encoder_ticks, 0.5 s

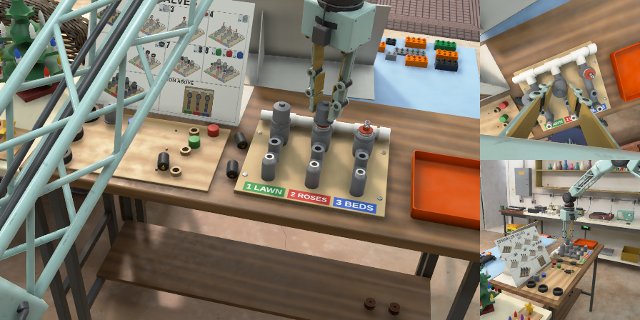R joints 41 55 74 0 50 14, 748 -621 932, 0 0 -100, -82 -57 0, 38. Torso joints 177. Base. Camera -273 -190 1662, 75 -18 -63, -21 -98 3
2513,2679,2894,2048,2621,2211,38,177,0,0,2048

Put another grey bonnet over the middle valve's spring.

2513,2686,2897,2049,2611,2211,35,177,0,0,2048
